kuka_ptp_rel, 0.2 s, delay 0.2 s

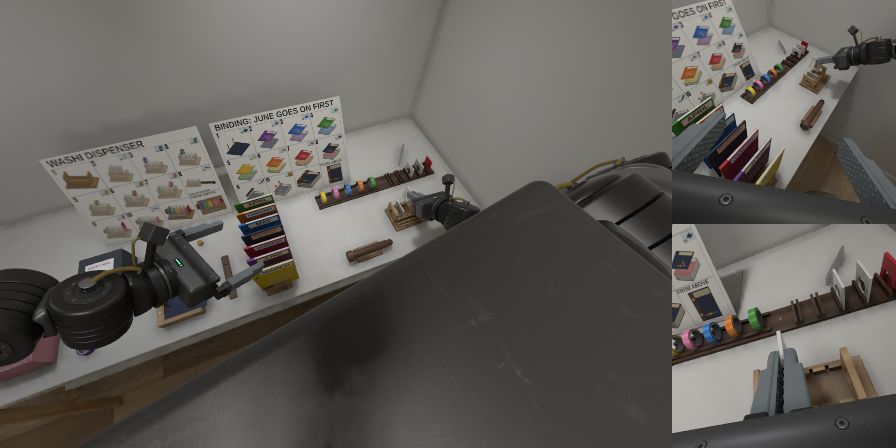R joints 3 69 -70 101 40 -25 -104, 418 -499 913, 83 -6 -55, -16 -98 -12, 3. L joints 56 42 -74 142 -41 -35 -98, 378 26 1159, 29 -80 -53, -95 -30 -6, 110. Torso joints 928. Base. Camera 107 -33 1606, 43 -25 -87, -50 -87 0

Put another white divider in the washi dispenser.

R: PTP_REL {A1 -0.21, A2 -0.74, A3 -0.08, A4 -1.01, A5 0.33, A6 0.51, A7 -0.09}
R: GRIP(0.0)
L: PTP_REL {A1 -0.04, A2 0.11, A3 0.00, A4 0.32, A5 0.01, A6 -0.20, A7 0.05}
